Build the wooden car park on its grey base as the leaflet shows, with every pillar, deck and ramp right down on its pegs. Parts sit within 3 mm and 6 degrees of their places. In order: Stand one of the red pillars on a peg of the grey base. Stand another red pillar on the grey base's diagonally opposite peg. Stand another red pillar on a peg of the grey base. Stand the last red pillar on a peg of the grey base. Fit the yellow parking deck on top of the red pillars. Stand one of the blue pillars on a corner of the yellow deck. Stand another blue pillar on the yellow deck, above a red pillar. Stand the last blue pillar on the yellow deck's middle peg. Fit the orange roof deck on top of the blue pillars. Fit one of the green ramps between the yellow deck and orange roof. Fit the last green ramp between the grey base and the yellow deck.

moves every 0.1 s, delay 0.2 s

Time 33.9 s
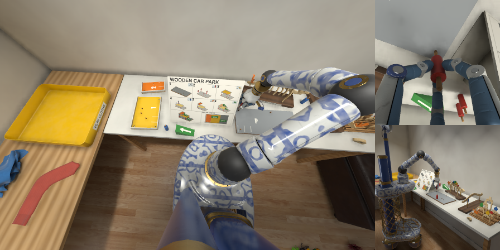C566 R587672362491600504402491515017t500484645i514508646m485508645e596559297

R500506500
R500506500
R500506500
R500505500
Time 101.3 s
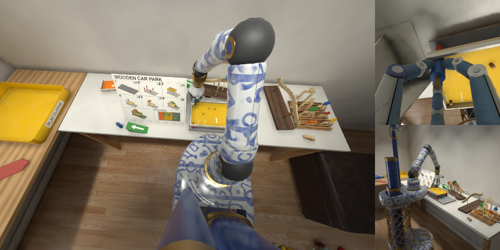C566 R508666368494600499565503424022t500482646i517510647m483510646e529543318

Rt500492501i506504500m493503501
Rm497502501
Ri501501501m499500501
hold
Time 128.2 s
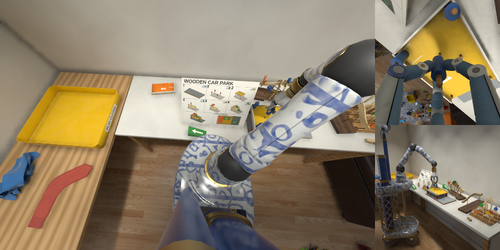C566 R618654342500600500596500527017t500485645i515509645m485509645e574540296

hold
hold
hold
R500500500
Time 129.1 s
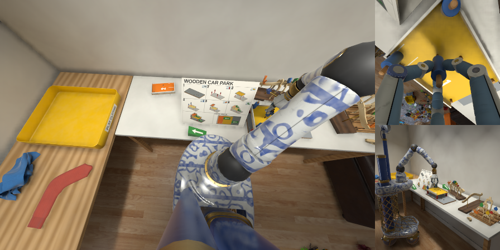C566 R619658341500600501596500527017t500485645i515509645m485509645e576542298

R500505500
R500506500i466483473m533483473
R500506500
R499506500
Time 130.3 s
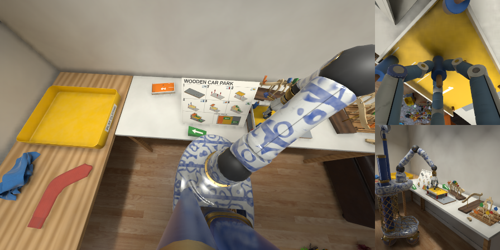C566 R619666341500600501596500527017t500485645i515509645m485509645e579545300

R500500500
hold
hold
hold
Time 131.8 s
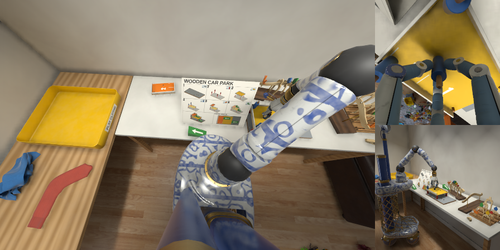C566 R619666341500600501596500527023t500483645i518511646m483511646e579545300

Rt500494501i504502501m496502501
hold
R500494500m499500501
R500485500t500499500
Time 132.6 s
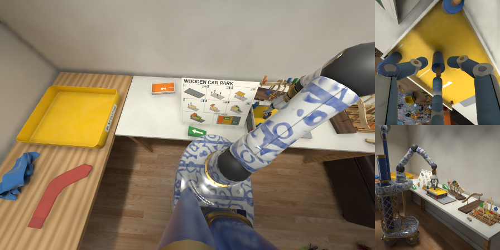C566 R619659341500600501596499527038t500473646i523513647m477513647e577543298

R500486500
hold
hold
hold
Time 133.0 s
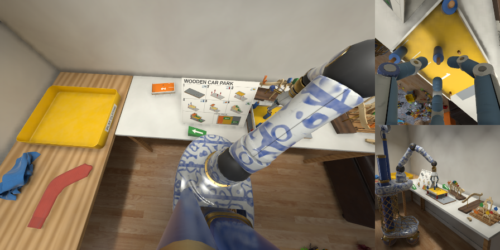C566 R619651341500600501596499527038t500473646i523513647m477513647e573539295

R501490500500498500500t500502501i497498500m503498500
R500479500500496500500t500504501i496498500m504498500
R499467501500493500500t500502501i499499500m501499500
R496460502500489500500t500507497i490494496m510494496
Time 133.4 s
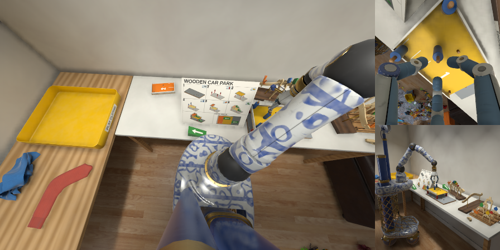C566 R619648341500600501596499529035t500474647i522513647m478513647e572539295

R489453504500486500500t500501500i499499500m501499500
R480452507500484500500
R467459512500483500500t500498501
R457470516500481500500
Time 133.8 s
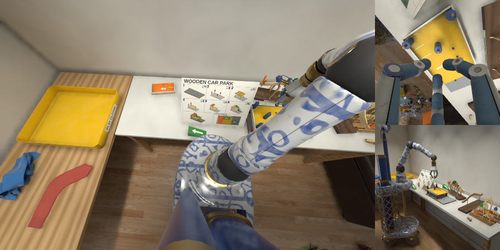C566 R616631342501600501590499544024t500479646i517509645m483509646e566534290

R450483519500480500500
R447491519500479501500
R447496519501478501500
R446498520501476500500
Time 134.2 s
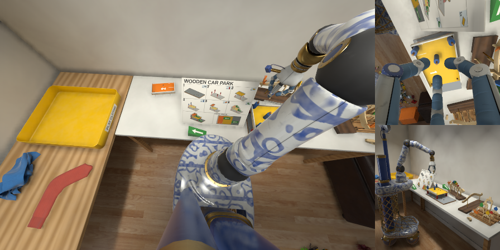C566 R598620349501600502574498567028t500477647i519511647m481511647e556529285

R446498520501475500500
R446498520500475500500
R446498519501475500500
R445498519501474500500
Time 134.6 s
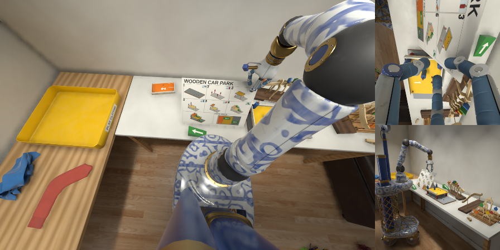C566 R575619357501600503546497589028t500477647i519511647m481511647e549527284

R445497520501473500500
R446497520501472500500
R447498519501472500500e500504514
R446498519501472500500
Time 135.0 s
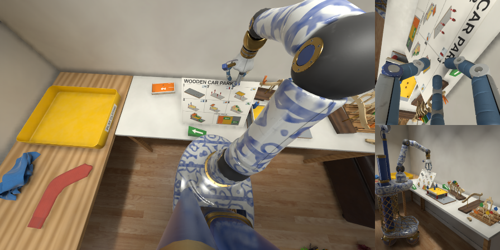C566 R553618366501600504510496599028t500477647i519511647m481511647e545528287

R447498520501472500500
R446498520501471499500
R446498520502471499500
R446498519502472499500
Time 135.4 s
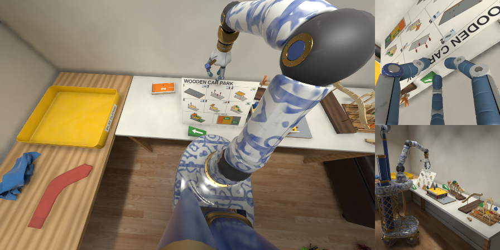C566 R530617374500600504469496595028t500477647i519511647m481511647e545530294

R446498519501472499500
R446498520501471499500
R446499520502471499500
R446498519502472499500
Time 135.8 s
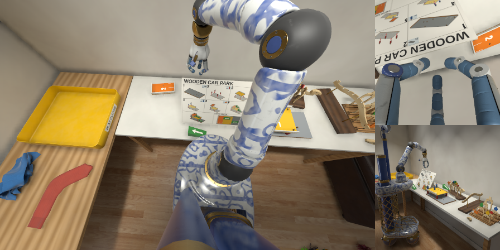C566 R507616383500600506433496574028t500477647i519511647m481511647e541535306

R446498519501473499500
R446498520501473499500
R446499520502473499500
R446501520502474499500
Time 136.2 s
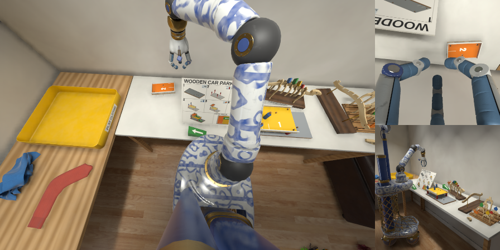C566 R485616391500600506409497541028t500477647i519511647m481511647e533544319

R447507519502475498500
R450516519502475498500
R459531515502476499500
R469543511502477499500
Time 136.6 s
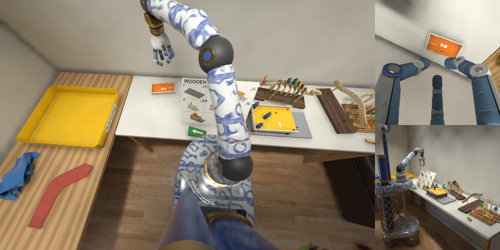C566 R463617399500600508400500505029t500477646i519511647m481511647e516560330

R482551507502478499500
R491555504502479499500
R498557502502480499500e511513511
R501556501501482499500e511516511
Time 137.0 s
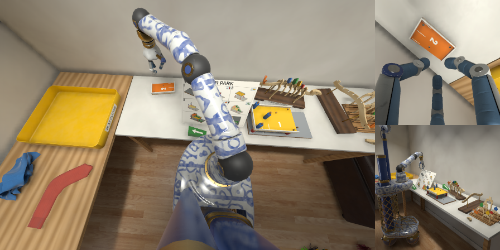C566 R451636403500600509404502472029t500477646i519511647m481511647e503576335

R500555500501484499500e507518509
R500551499501486499500
R501544499501489499500
R501536500501491500500
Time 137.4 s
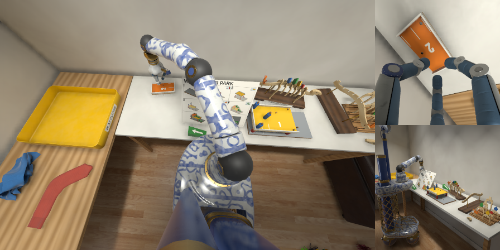C566 R451659404500600510414505448029t500477646i519511647m481511647e506583339

R500527500501494500500
R500519500500496500500
R500509500500498500500
hold
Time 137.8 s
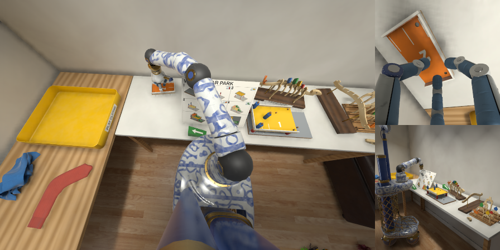C566 R451673404499599511421506439029t500477646i519511647m481511647e506589341

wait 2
R500500500
R500503500
R501509501
R502516501
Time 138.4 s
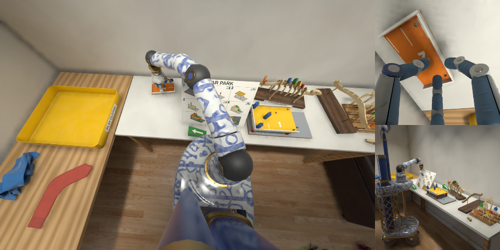C566 R451675404499599510422506438029t500477646i519511647m481511647e506591341

R502520501500499500500
R501521501
R501519501
R501515501
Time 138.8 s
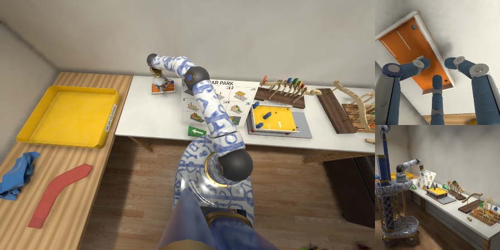C566 R451681404499599510422506437029t500477646i519511647m481511647e506594342

R500511500
R500507500
hold
hold
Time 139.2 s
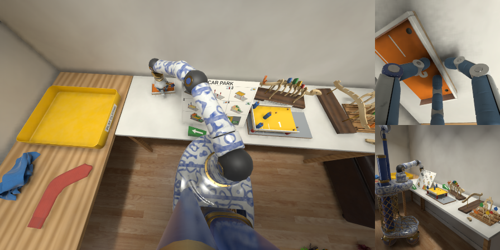C566 R452687405499599510423506437029t500477646i519511647m481511647e505598342

hold
Rt500503500i497499500m503499500
Rt500505500i496498500m505498500
Ri495498500
Rt500505500i495497500m505497500
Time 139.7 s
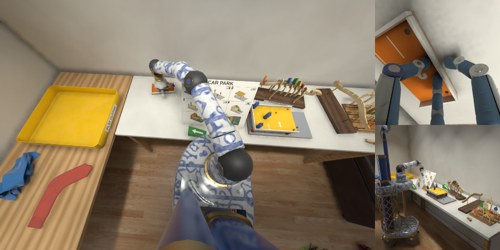C566 R452688405499599510423506437026t500479647i518510647m482511647e505599342

Rt500505500i495497500m505497500
Rt500505500i495497500
R500501500t500505500i495497500m505497500
Rt500505500i497498500m505497500
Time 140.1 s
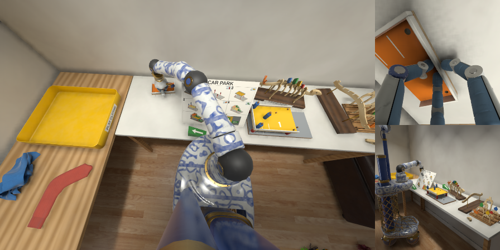C566 R452688405499599510423506437014t500485647i513507647m487508647e505599342

Rt500505500i500500499m505497499
Rt500505500m506497499
Rt500499500m506497499
hold
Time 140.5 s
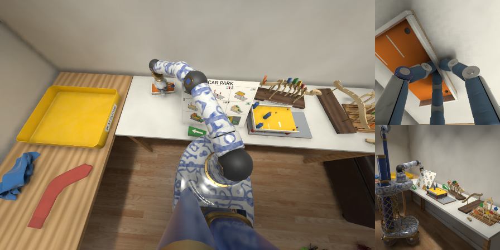C566 R451688405499599510423506437007t500490647i512507647m490505647e505599342

Rt500507497i491495496m508496496
Rt500519489i478487485m521489484
Rt500528482i467481473m531483471
Rt500528479i466480469m533482467
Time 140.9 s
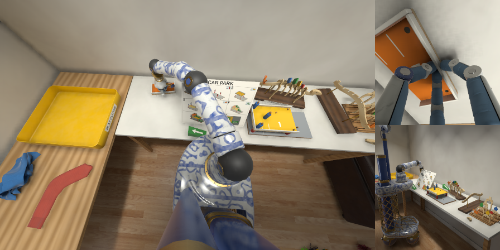C566 R452688405499599510423506437003t500492646i512506647m493503647e505599342

R500499500t500523485i471483477m527485476
R500495500t500519488i475485482m524487481
R500491500
R500485500m524487480
R500482500i475485481
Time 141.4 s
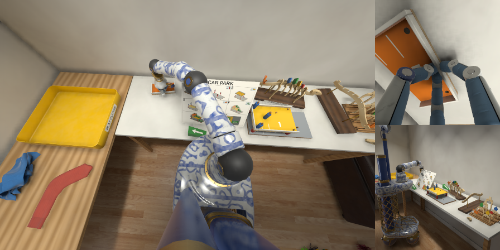C566 R452688405499599510423506437000t500494645i510506646m494502646e505599342

R500481500t500522485i472483477m527485476
R500483499t500525483i469482474m530484473
R500486500t500527480i467480470m532482468
R500490500
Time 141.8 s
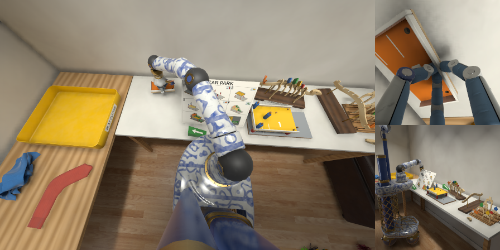C566 R452681405499599510423506437000t500494645i510506646m494502646e505594342

R500495500
hold
hold
hold
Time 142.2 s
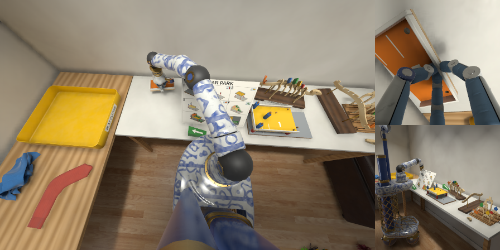C566 R452677405499599510423506437000t500495645i510506646m495503645e506592341

R500493500
R500486500
R500483500
R500486500
R500492500
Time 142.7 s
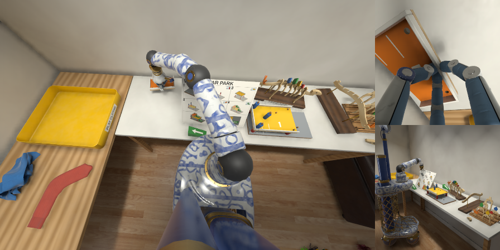C566 R452674405499599510423506437000t500495645i510506646m495503645e506590341

hold
hold
hold
B500496500
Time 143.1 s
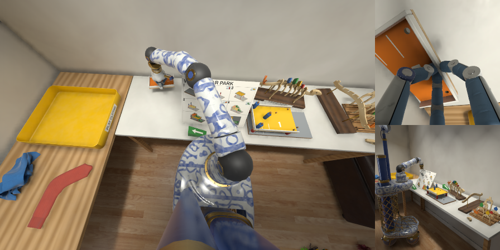C566 R452671405499599510423506437000t500495645i510506646m495503645e506589341

B500485500
B500470500
B500457501
B500448501
B501446501
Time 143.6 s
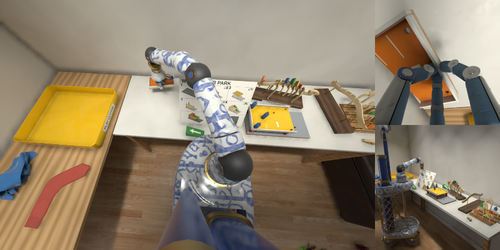C566 R452671405499599510423506437000t500495645i510506646m495503645e507589341

B501449500
B500458500
B500472501
B500488501
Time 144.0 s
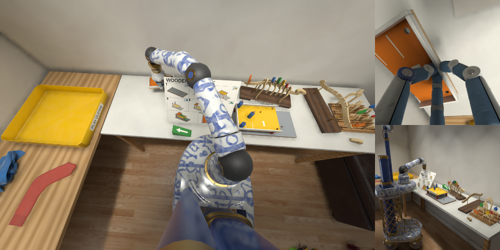C566 R452671405499599510422506437000t500495645i510506646m495503645e506589341

hold
hold
hold
hold
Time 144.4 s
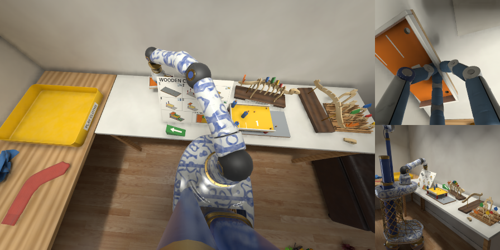C566 R452671404499599510423506437000t500495645i510506646m495503645e506589341

hold
hold
R500490500500501500500
R500480500500502500500
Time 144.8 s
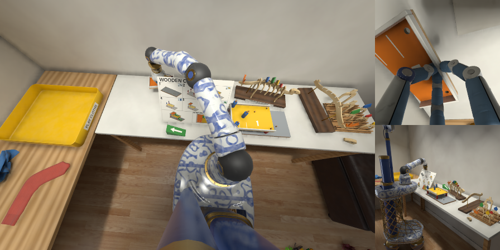C566 R452671405499599510423506437000t500495645i510506646m495503645e506589341

R500469500500504500500
R500461500500506500500
R500451501500508500500
R500446500499510500500
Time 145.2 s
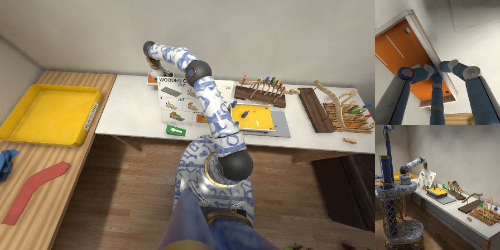C566 R452662405499599510420506440000t500495645i510506646m495503645e506585340

R501444500499511500500
R502444500499511500500
R506445498499512500500
R511448494499513500500
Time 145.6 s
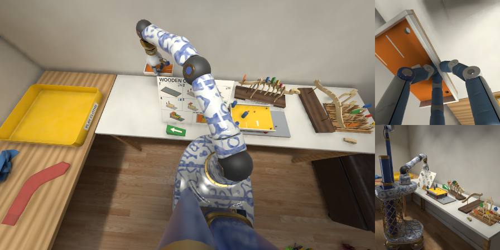C566 R452639404500600509412505453000t500495645i510506646m495503645e504579337

R522453489500514500500
R533461484500514500500
R543473479499514500500e549452487
R547483476499515501500
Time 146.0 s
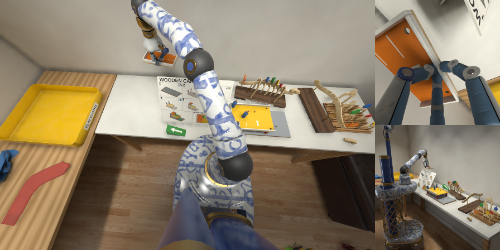C566 R458619401502600509405504470000t500495645i510506646m495502645e505570333

R549492475499516500500
R550495474498516500500
R550497474498516500500
R551497474499517500500
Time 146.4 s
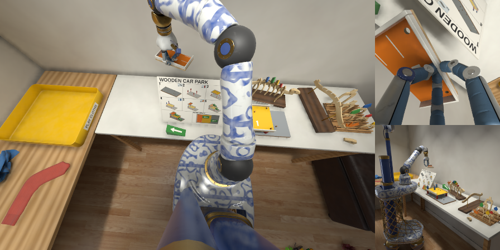C566 R477613391503600508400503492000t500495645i510506646m495502645e525551325

R551497474499517499500
R551497475499517499500
R551498475499517500500
R550498475499517500500
